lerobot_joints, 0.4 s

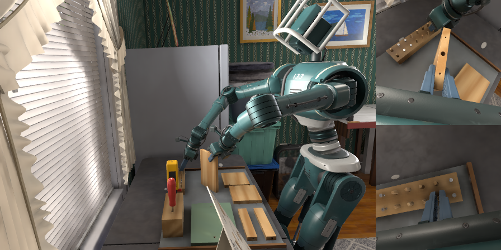R joints 77 31 -115 74 -123 41 -113, 598 -205 802, 46 0 -89, -1 -100 0, 6. L joints 87 26 -118 108 34 -29 60, 450 -41 912, 37 -60 -71, -85 -52 0, 15. Torso joints 448. Base. Camera 555 1122 1351, 0 -97 -23, -100 1 -4
{"right_j1.pos": 77.1, "right_j2.pos": 30.7, "right_j3.pos": -115.2, "right_j4.pos": 73.8, "right_j5.pos": -122.9, "right_j6.pos": 41.2, "right_j7.pos": -112.6, "right_grip.pos": 6, "left_j1.pos": 86.7, "left_j2.pos": 25.9, "left_j3.pos": -117.9, "left_j4.pos": 108.2, "left_j5.pos": 33.7, "left_j6.pos": -28.6, "left_j7.pos": 59.6, "left_grip.pos": 13, "t1.pos": 448.0, "forward.pos": 0.0, "left.pos": 0.0, "turn_left.pos": 0.0}

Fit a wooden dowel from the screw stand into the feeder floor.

{"right_j1.pos": 78.7, "right_j2.pos": 31.7, "right_j3.pos": -115.0, "right_j4.pos": 75.9, "right_j5.pos": -122.0, "right_j6.pos": 42.6, "right_j7.pos": -113.0, "right_grip.pos": 0, "left_j1.pos": 86.8, "left_j2.pos": 25.8, "left_j3.pos": -118.1, "left_j4.pos": 108.1, "left_j5.pos": 34.1, "left_j6.pos": -28.5, "left_j7.pos": 59.6, "left_grip.pos": 0, "t1.pos": 447.9, "forward.pos": -0.1, "left.pos": -0.1, "turn_left.pos": 0.0}
